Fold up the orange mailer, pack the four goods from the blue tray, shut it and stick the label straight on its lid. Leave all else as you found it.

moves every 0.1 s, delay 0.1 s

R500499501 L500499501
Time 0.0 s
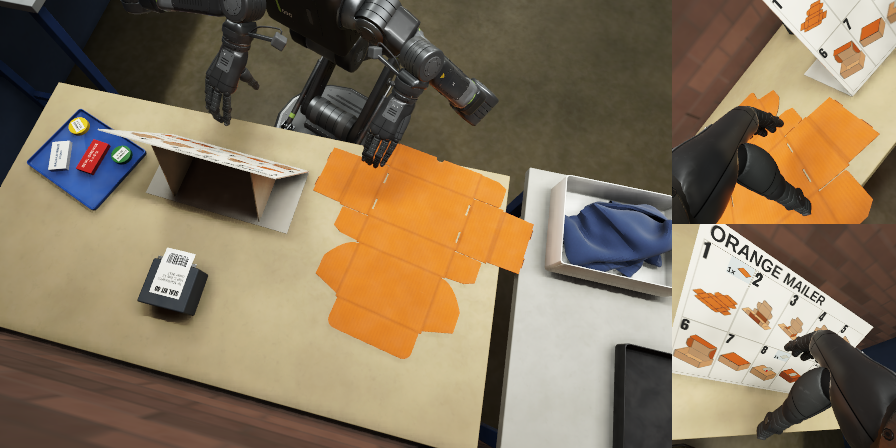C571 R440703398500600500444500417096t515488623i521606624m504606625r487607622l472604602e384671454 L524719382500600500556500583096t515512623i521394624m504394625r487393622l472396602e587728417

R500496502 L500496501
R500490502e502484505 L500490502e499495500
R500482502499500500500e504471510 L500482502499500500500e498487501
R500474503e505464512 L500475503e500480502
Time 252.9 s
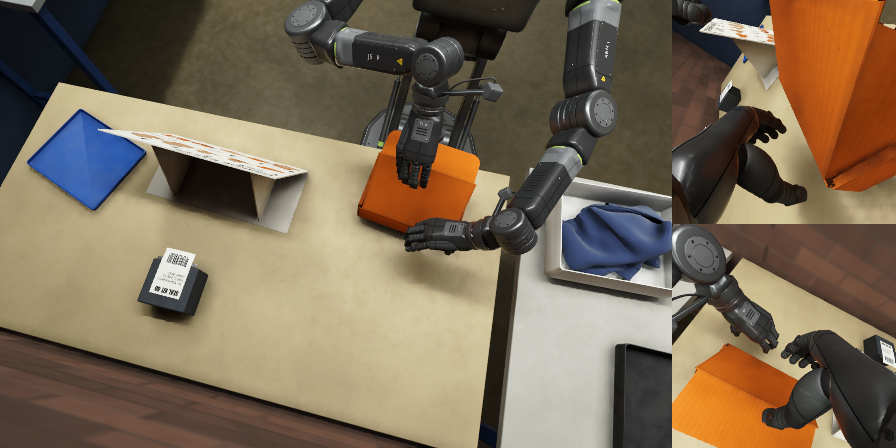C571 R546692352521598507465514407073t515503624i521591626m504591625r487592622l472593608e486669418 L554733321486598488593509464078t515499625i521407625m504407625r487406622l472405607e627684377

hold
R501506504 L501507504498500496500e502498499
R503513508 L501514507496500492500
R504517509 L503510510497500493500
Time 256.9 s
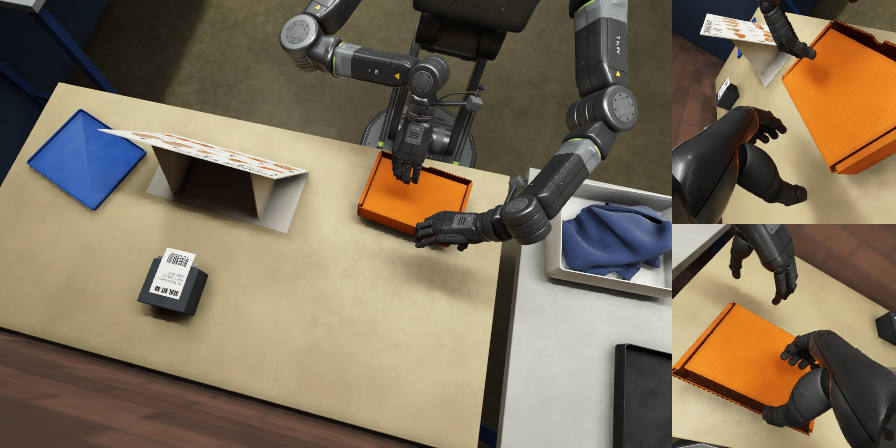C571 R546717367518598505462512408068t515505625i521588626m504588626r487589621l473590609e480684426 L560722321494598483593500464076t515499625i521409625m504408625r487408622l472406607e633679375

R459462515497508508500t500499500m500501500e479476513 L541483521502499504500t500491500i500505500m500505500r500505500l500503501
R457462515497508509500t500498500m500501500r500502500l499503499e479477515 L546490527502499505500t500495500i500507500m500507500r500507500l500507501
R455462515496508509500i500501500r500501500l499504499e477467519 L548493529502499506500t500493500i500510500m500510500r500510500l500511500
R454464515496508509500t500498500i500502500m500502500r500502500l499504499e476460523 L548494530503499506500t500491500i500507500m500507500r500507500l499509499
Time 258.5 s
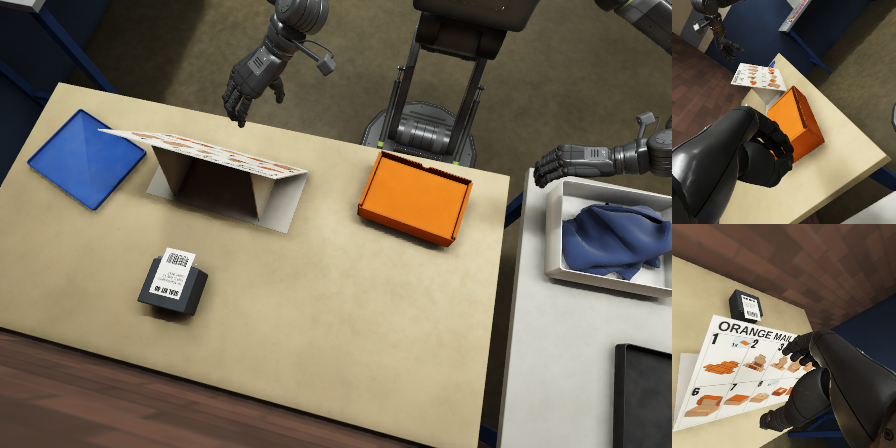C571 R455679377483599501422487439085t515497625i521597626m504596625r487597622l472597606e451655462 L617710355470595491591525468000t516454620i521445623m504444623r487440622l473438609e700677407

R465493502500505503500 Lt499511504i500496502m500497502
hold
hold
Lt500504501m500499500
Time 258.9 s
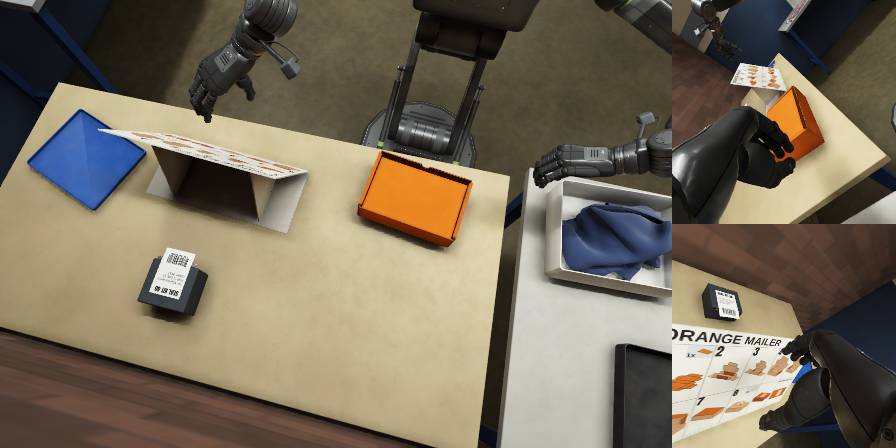C571 R442677378480598503419485443086t515496625i521598626m504597625r487597621l472598606e451655464 L617710355470595491591525468007t515463624i521441625m504441625r487440622l473438609e700677407

hold
hold
B500499501
B499494504
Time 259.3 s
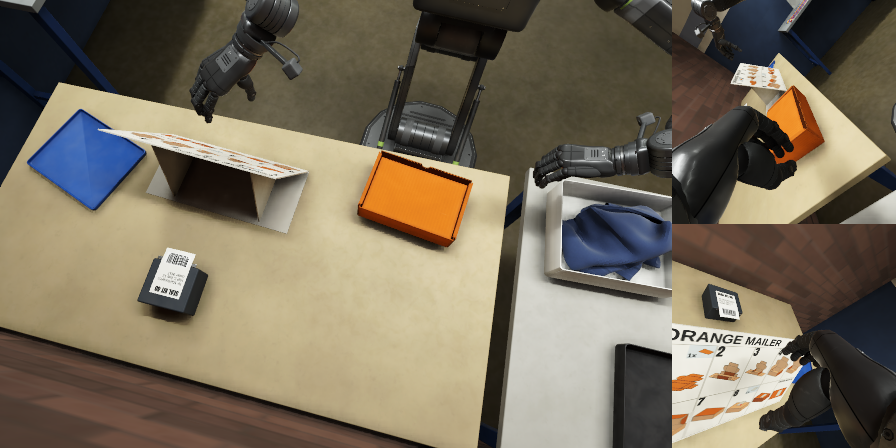C571 R443677378480598502419485443086t515496625i521598626m504597625r487597621l472598606e451655464 L617710355470595491591525468010t515466624i521441625m504441625r487440622l473438609e700677407

B499487509
R498500502500500500500 B499479515
B498472520
B498466524
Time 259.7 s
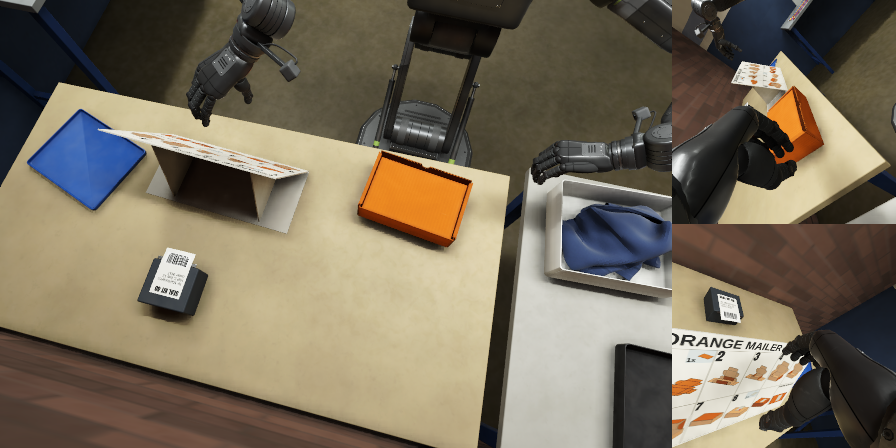C571 R440676375479598502421485440086t515496625i521598626m504597625r487597621l472598606e446655462 L615710358471595490592526471010t515466624i521441625m504441625r487440622l473438609e697677412

R498499502 B498460528
B497455532
B497450537
B497445540
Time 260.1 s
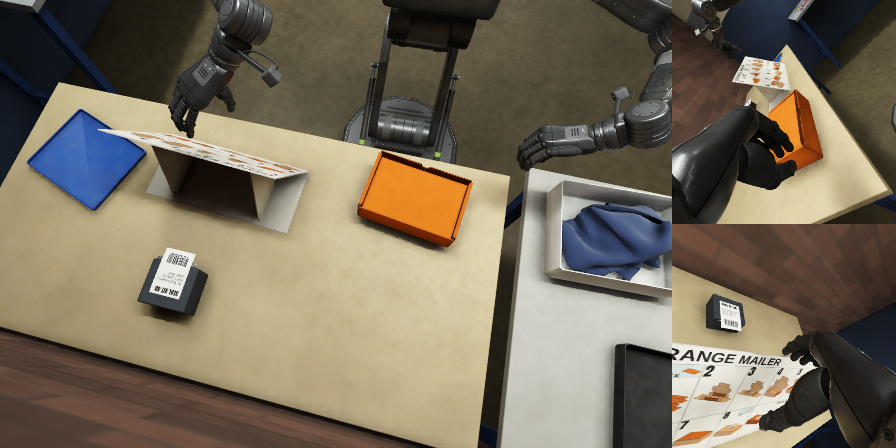C571 R432676369479598500427485434086t515496625i521598626m504597625r487597621l472598606e432655456 L608710367472595488594526479010t515466624i521441625m504441625r487440622l473438609e686677427

B497441542
B497438544
B498435546
B498432549
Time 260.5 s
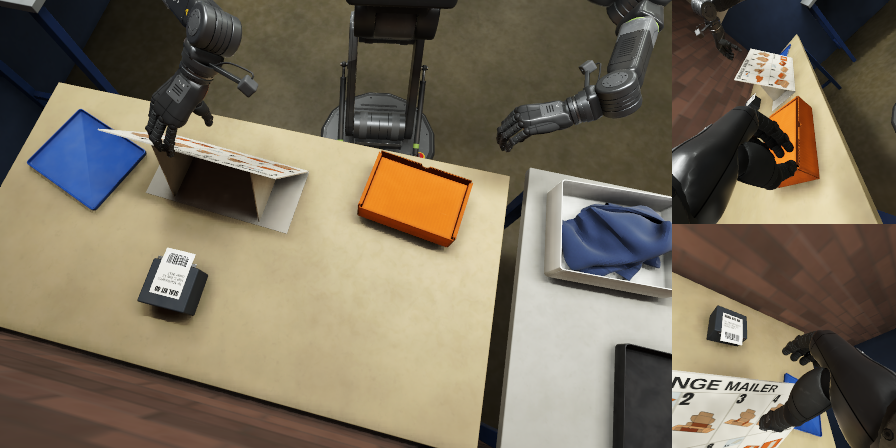C571 R423676358480598497436485425086t515496625i521598626m504597625r487597621l472598606e412655445 L597710380473595484596526492010t515466624i521441625m504441625r487440622l473438609e668677448

B497431549
B497431549
B497431549
B497432549
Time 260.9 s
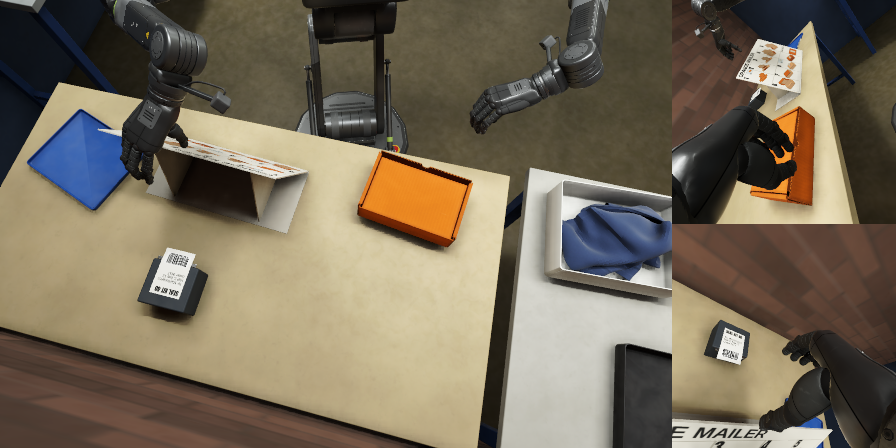C571 R413676344480598494448485416086t515496625i521598626m504597625r487597621l472598606e389655429 L582710392476595480597525506010t515466624i521441625m504441625r487440622l473438609e642677470

B497433548
B498436546
B498437545
B497441542
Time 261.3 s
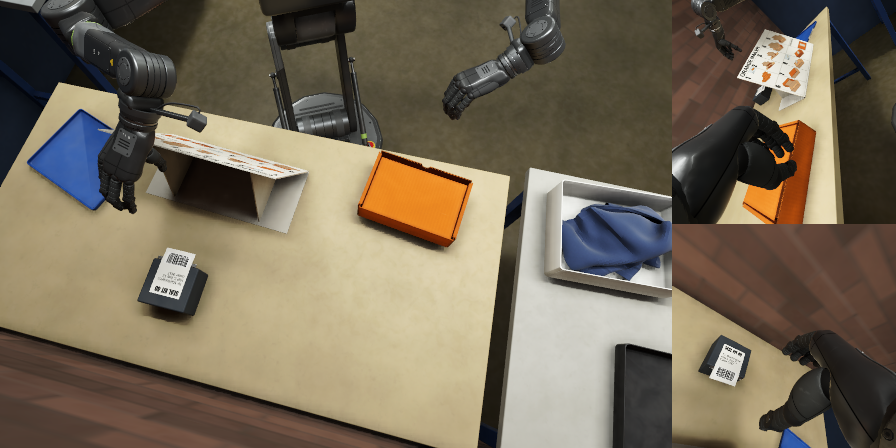C571 R406676330481598492460485409086t515496625i521598626m504597625r487597621l472598606e371655410 L567710401479595477595525520010t515466624i521441625m504441625r487440622l473438609e615677487

B497447538
B498452534
B498456531
B498462527
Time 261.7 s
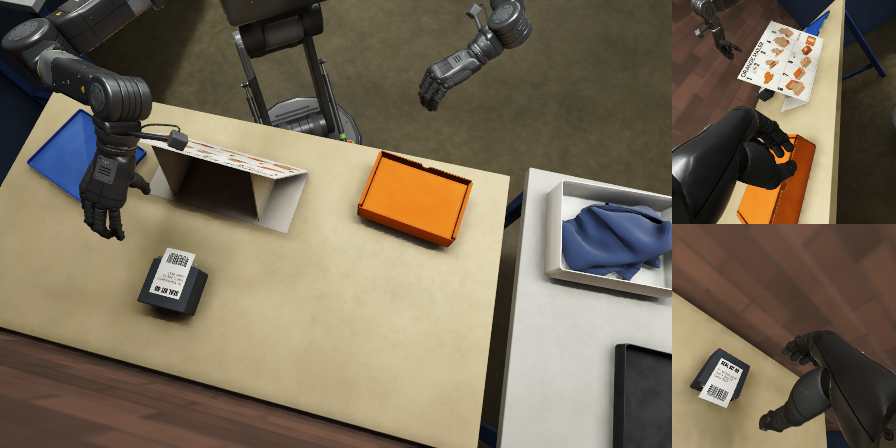C571 R402677318483598490471485406086t515496625i521598626m504597625r487597621l472598606e357655393 L554710406482595475592525531010t515466624i521441625m504441625r487440622l473438609e591677498

B498468523
B498475518
B498482513
B499489509
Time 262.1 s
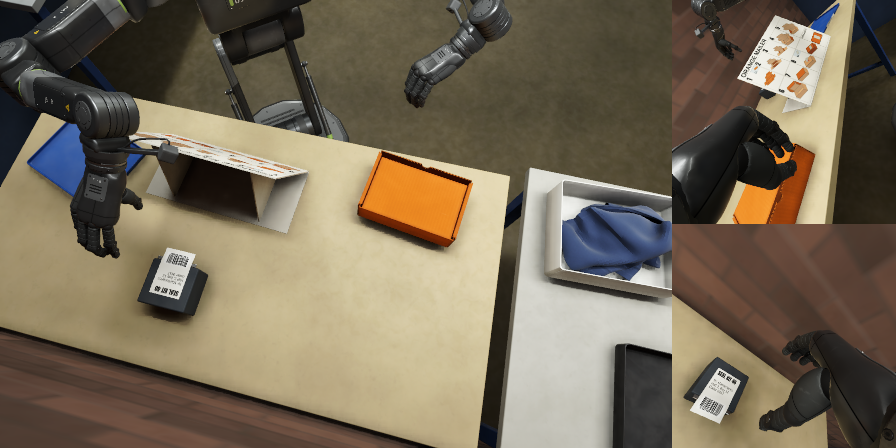C571 R400677310483598489477485404086t515496625i521598626m504597625r487597621l472598606e350655381 L546710409484595474590525536010t515466624i521441625m504441625r487440622l473438609e576677503

hold
hold
hold
hold
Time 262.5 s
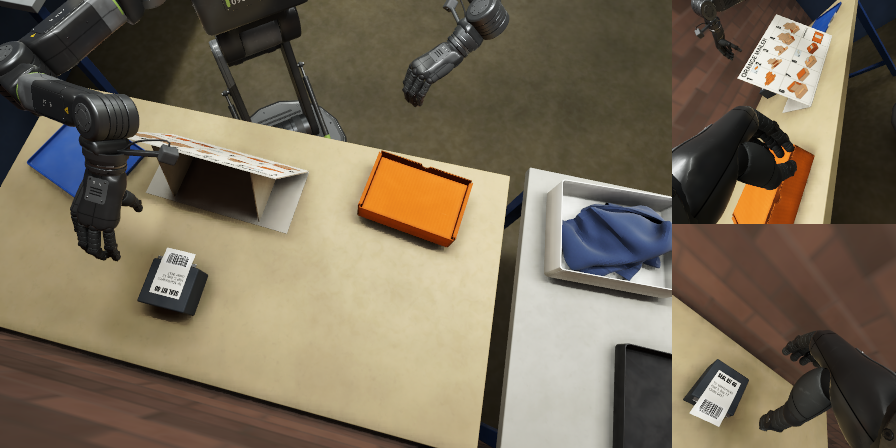C571 R401676310483598488478485404086t515496625i521598626m504597625r487597621l472598606e349655379 L546710409484595474589525537010t515466624i521441625m504441625r487440622l473438609e573677504

hold
hold
Rt500499500i500501500m500501500r500499500
Rt500497499i501504499m501503500r500483498l501492503
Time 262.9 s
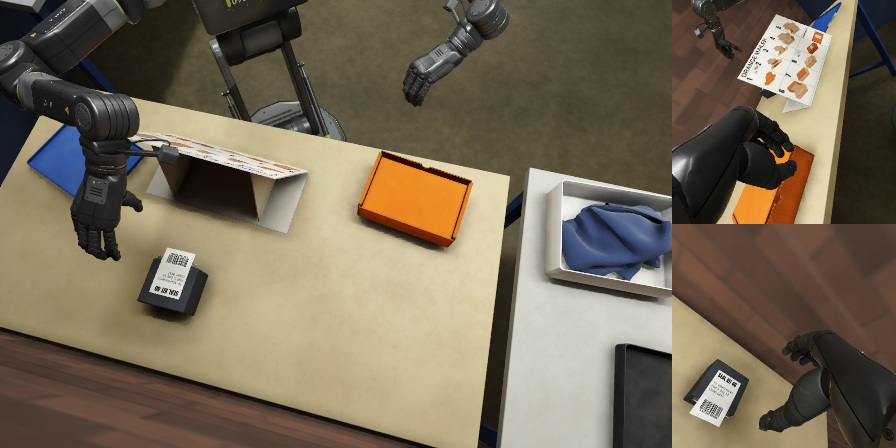C571 R401677310483598488478485404086t515496625i521598626m504597625r487597621l472598606e349655379 L545710409484595474589525537010t515466624i521441625m504441625r487440622l473438609e573677504

Rt500494499i502506499m502506500r501453482l504466502
Rt500493499i502507499m502508500r503447458l507444482
Rr503464453l506452457
Rr502488468l503478455
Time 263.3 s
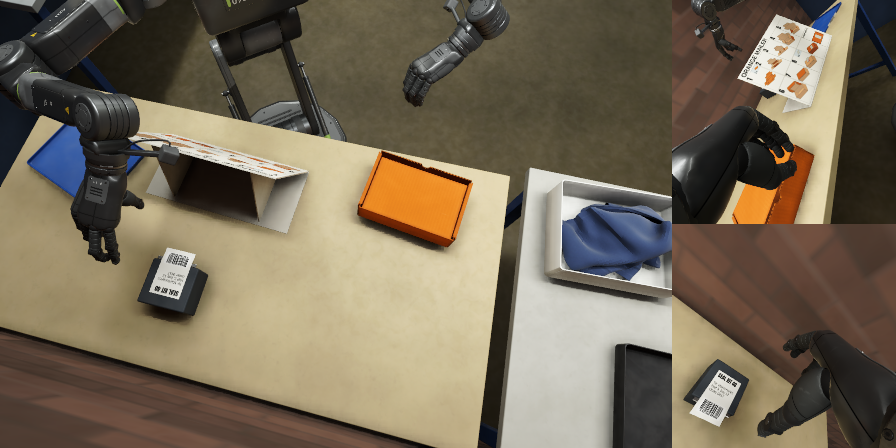C571 R401677310483598488478485404096t515489623i523605624m506604625r489544591l477549599e349655379 L546710409484595474589525537010t515466624i521441625m504441625r487440622l473438609e573677504

Rl501497475
Rr500500496l500501491
Rr500501495l500501496
Rr500500498l500500498
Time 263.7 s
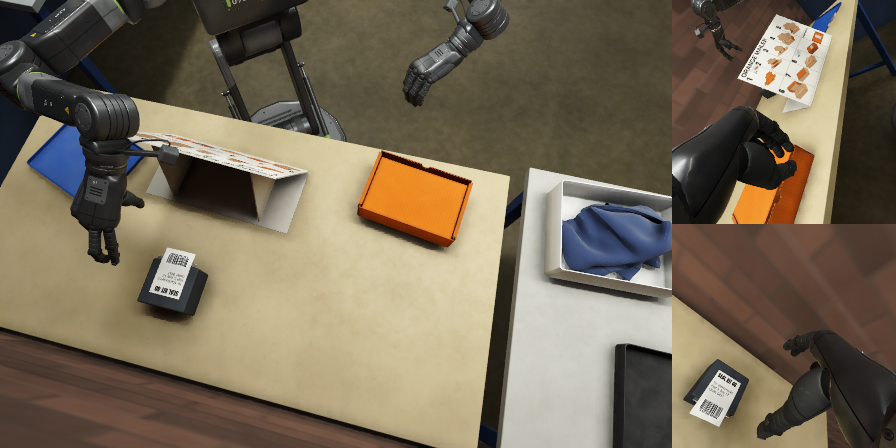C571 R401677310483598488478485404096t515488623i524606624m506606625r490539570l479538562e349655379 L546710409484595474589525537010t515466624i521441625m504441625r487440622l473438609e573677504

Rr500500498l500500499
Rr500500499
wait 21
Re500496500
R500499501e498488503 Le500500500
Re498482504
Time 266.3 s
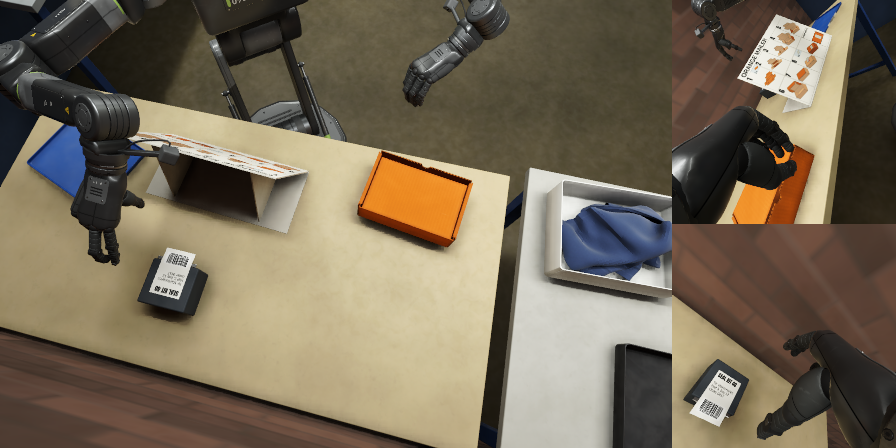C571 R401677310483598488478485404096t515488623i524606624m506606625r490540567l479539560e349654379 L546710409484595474589525537010t515466624i521441625m504441625r487440622l473438609e573677504

Re497481505
Re498481505
Re500482504
Re500481505
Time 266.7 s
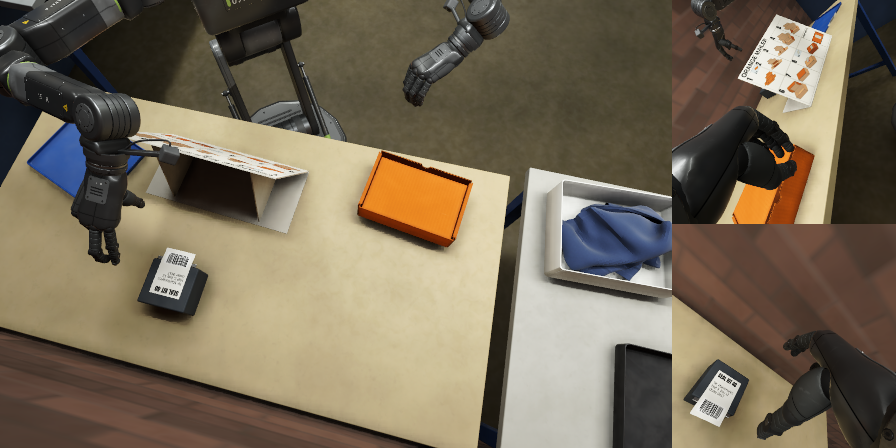C571 R401677310483598488478485404096t515488623i524606624m506606625r490540567l479539560e348646381 L546710409484595474589525537010t515466624i521441625m504441625r487440622l473438609e573677504

Re501480505
Re501482505
Re501481506
Re503479506
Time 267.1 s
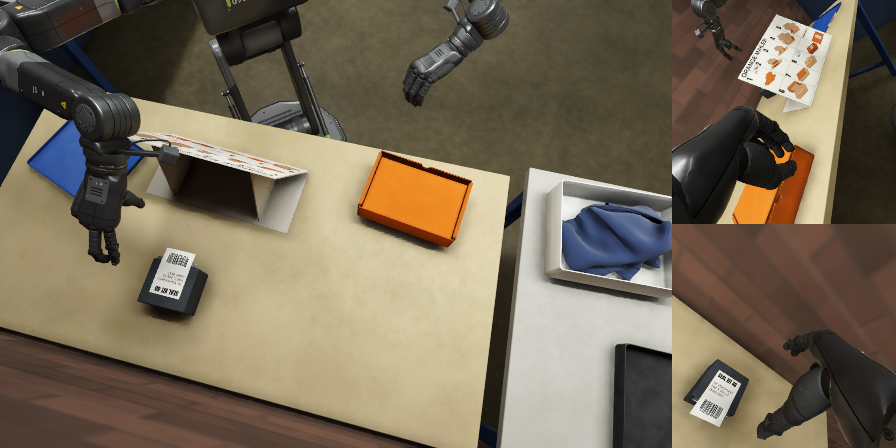C571 R401677310483598488478485404096t515488623i524606624m506606625r490540567l479539560e348639383 L546710409484595474589525537010t515466624i521441625m504441625r487440622l473438609e573677504

Re503483505
hold
hold
hold
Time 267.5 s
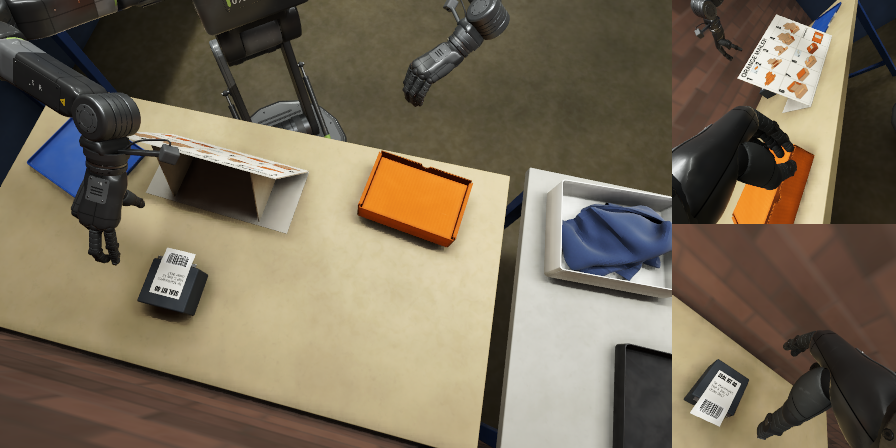C571 R401677310483598488478485404096t515488623i524606624m506606625r490540567l479539560e349632385 L546710409484595474589525537010t515466624i521441625m504441625r487440622l473438609e573677504

hold
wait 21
R497520499t500505501i500496501m500499500
R495541498500501500500t500508501i500492501m500495500e496522494
R495552497i500492501e496526493
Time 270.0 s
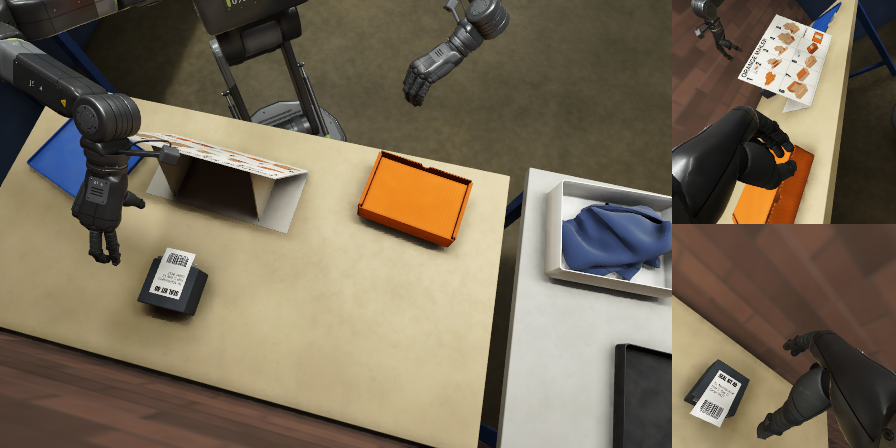C571 R401679310483598488478485404096t515489623i524605624m506606625r490540567l479539560e349633385 L546710410484595474589525537010t515466624i521441625m504441625r487440622l473438609e573677504

R496550496m500495500e499520494
R497549497t500502500i500499500m500499500
R498548499t500500501m500497500e501524493
R500540499e501522494
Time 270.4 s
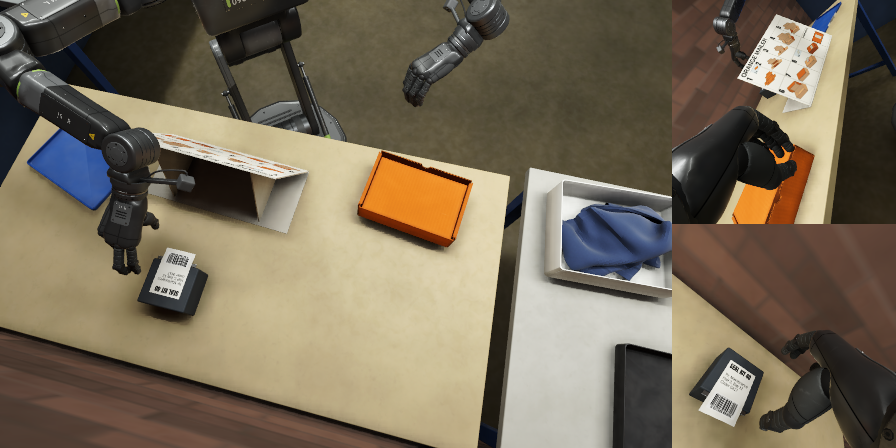C571 R399702308483598489477485404087t515496624i523597625m506600625r490540567l479539560e348643382 L545710409484595474589525537010t515466624i521441625m504441625r487440622l473438609e573677504

R499533500e503515495
R500529500e504508496
R500529500499500500500t500500499
R500529500
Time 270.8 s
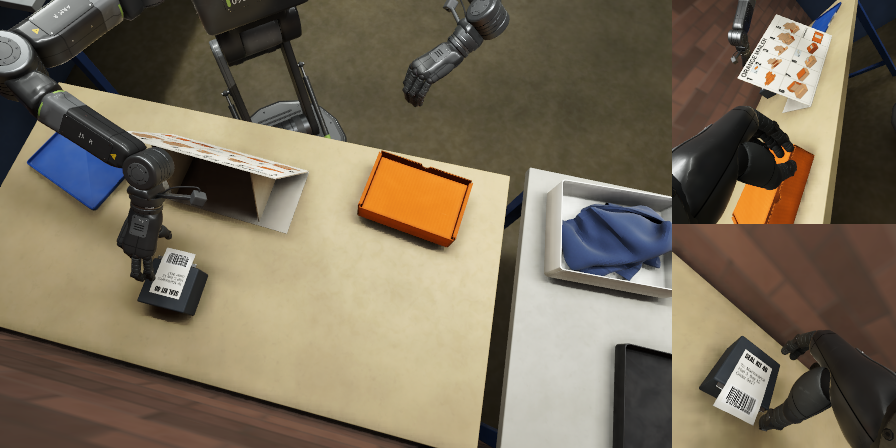C571 R399717307483598489477485404087t515496625i523597625m506598625r490540567l479539560e350650379 L545710409484595474589525537010t515466624i521441625m504441625r487440622l473438609e573677504

R499528501
R499517501
hold
hold
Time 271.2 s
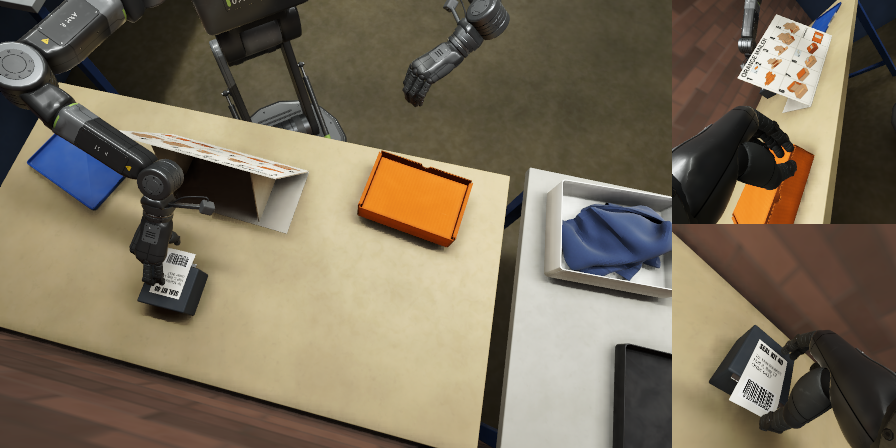C571 R399728307483598488477484404087t515496624i523597625m506598625r490540567l479539560e351654378 L546710409484595474589525537010t515466624i521441625m504441625r487440622l473438609e573677504

hold
hold
R500507500
R500515500499500500500
R500519500
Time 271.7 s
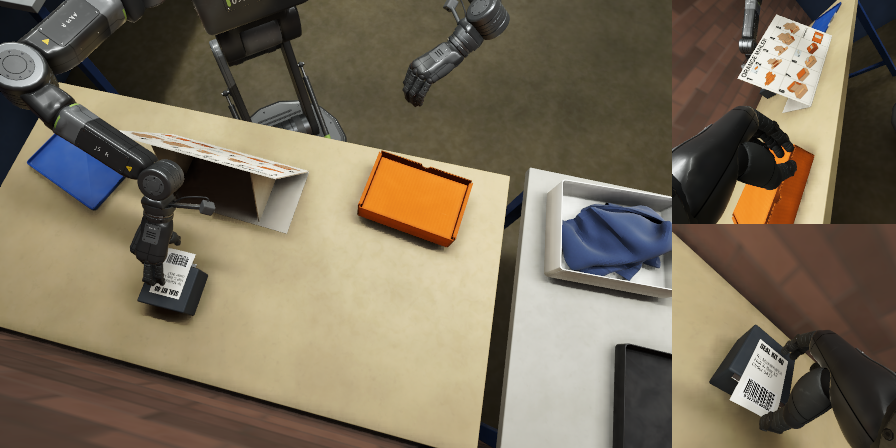C571 R399731307483598488477484404087t515496624i523597625m506598625r490540567l479539560e352656377 L546710409484595474589525537010t515466624i521441625m504441625r487440622l473438609e573677504

R500516499e502514498
R499509498e501509499
R498503497e500503500
R498497496502500499500
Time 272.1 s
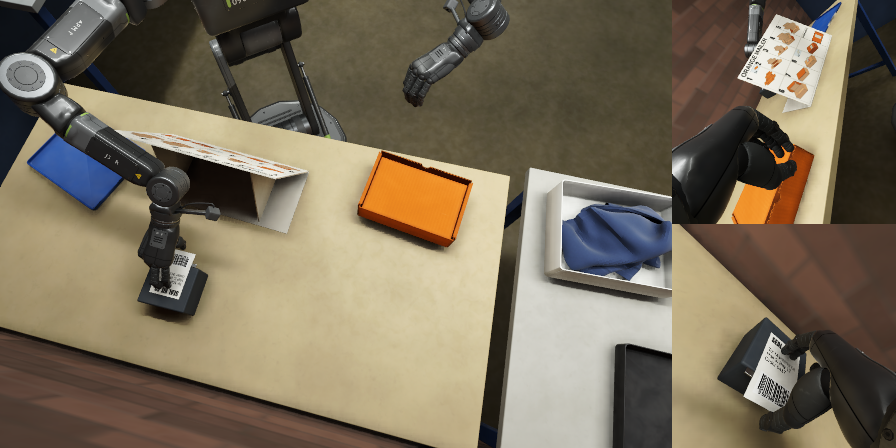C571 R399737307483598487477484404087t515496624i523597625m506598625r490540567l479539560e353659377 L546710409484595474589525537010t515466624i521441625m504441625r487440622l473438609e573677504

R498496497505500499500
R498494495507500499500
R498495494507500498500t500502501i500497500m500497500
R499496495508500498500t500506501i500498500m500498500r500500499l500500499
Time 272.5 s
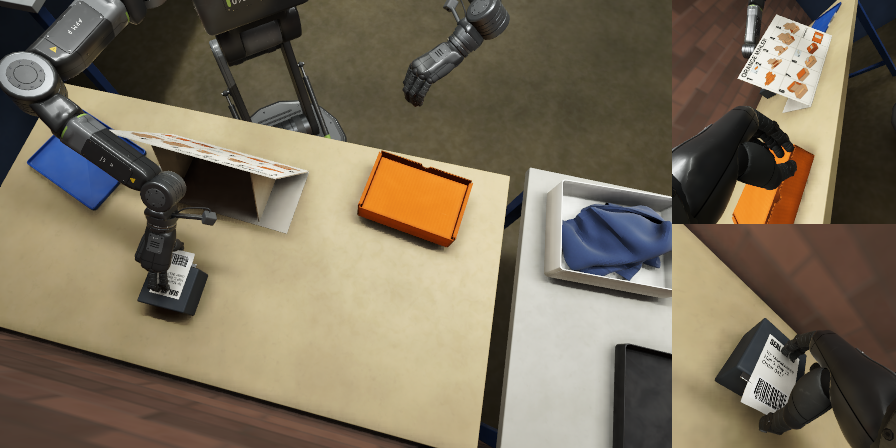C571 R398735305484598494477490403088t515495624i523597625m506598625r490540567l479539560e354658376 L546710409484595474589525537010t515466624i521441625m504441625r487440622l473438609e573677504

R499497497507499498500t500511501i500496500m500496500r500500498l500501498
R500498498504499498500t500501500i500499500m500498500r500501500l501500500
Rt500501500i500498500m500497500
R499499501t500496499i500501500m501500500r500500501l500500501
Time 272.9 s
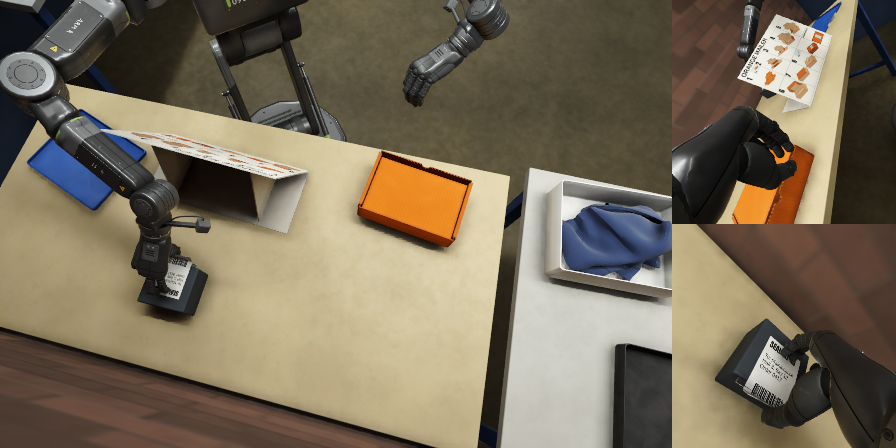C571 R398735303487599503477500403076t515503625i523594625m506594625r490540565l479539559e355658376 L546710409484595474589525537010t515466624i521441625m504441625r487440622l473438609e573677504

hold
Rm500501500
hold
R500499502501501500500t500506500i500495500m500495500
